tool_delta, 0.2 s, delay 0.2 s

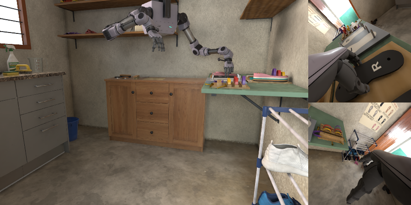R 25 -54 1470, 0 100 0, 56 0 -83, 96, tips 15 -12 123, 26 105 124, 5 106 125, -16 106 122, -40 102 103. L 644 165 1826, 0 100 -1, 23 1 97, 64, tips 15 -5 124, 24 -81 126, 5 -86 125, -11 -40 66, -27 -38 59. Base. Camera 1049, 0 22 98, 100 0 0

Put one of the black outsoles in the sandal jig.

R500500500 L501500493500500500482t501482499i499508499m500509499r500500495l500500497 B500500500
